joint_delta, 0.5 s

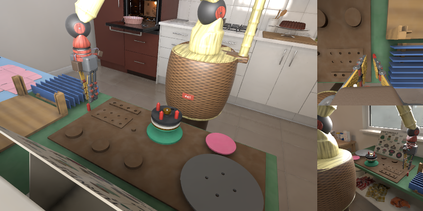R joints 38 28 35 83 1 34 -38, 494 -357 84, -1 2 -100, -1 -100 -2, 21. Torso joints 254. Camera 998 178 483, -78 -33 -53, -43 90 7

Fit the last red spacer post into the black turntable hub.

R512526499478491493475500
